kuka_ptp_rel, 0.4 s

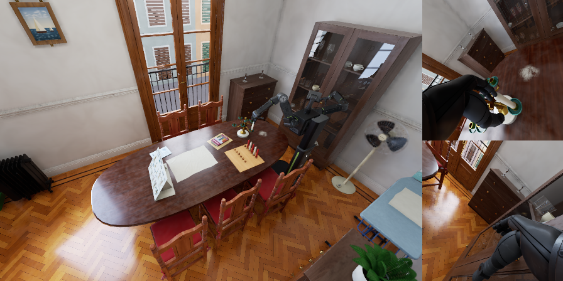R joints 59 134 -67 90 -43 62 133, 215 -646 342, 0 0 -100, 100 0 0, 81, tips 13 -10 103, 18 89 104, 3 90 105, -11 90 102, -24 88 86. L joints 156 12 124 111 -124 -68 -136, 361 436 314, 3 2 -100, -71 71 -1, 33, tips 12 -17 104, 20 -62 105, 5 -63 106, -8 -34 55, -18 -33 50. Torso joints 704. Base. Camera -795 1778 1497, 63 -41 -66, -52 -85 3

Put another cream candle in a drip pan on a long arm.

R: PTP_REL {A1 0.05, A2 -0.09, A3 -0.09, A4 -0.16, A5 0.02, A6 0.05, A7 -0.11}
L: PTP_REL {A1 -0.99, A2 12.09, A3 -7.15, A4 -4.19, A5 -5.12, A6 -1.19, A7 -9.96}
L: GRIP(33.6)
